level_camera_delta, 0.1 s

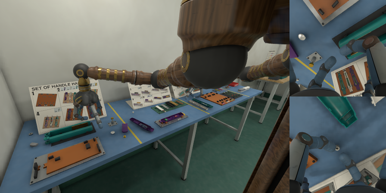R 527 523 1254, 0 100 0, -61 0 79, 19, tips 0 -19 163, 146 0 157, 0 19 163, -146 0 157. L -324 430 673, 0 100 0, -72 0 -69, 18, tips 0 19 163, 146 0 157, 0 -19 163, -142 0 161. Base. Camera 1339, 1 39 92, 100 -2 0

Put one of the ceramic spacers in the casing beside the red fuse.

R500510500500500500501t500501500i500500500m500500500r500500500 L500500500500500500499t500500500i500500500m500500500r496500496 B500500500
